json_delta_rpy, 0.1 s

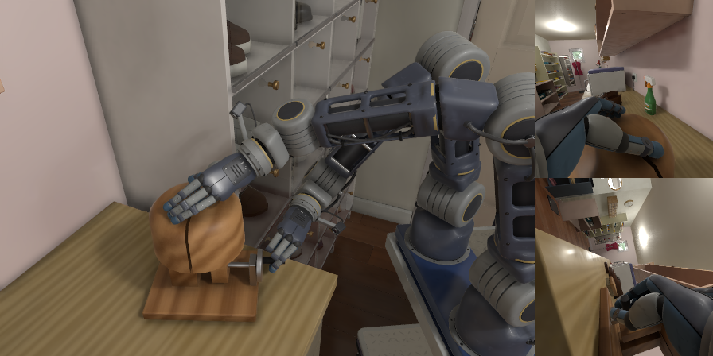R 645 78 41, 61 36 -71, 16 82 55, 0, tips 13 32 103, 14 45 104, 5 36 61, -9 34 54. L 787 73 210, 73 -18 -66, -42 -88 -22, 75, tips 32 3 104, 18 -84 106, 5 -85 105, -5 -93 100. Camera 688 618 618, -5 -82 -57, -100 7 -2

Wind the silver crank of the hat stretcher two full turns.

{"right": {"position": {"x": 1.0, "y": 4.5, "z": -5.2}, "middle": {"middle_x": 0.0, "middle_y": 0.1, "middle_z": -1.4}}, "left": {"grip": 0.96}}
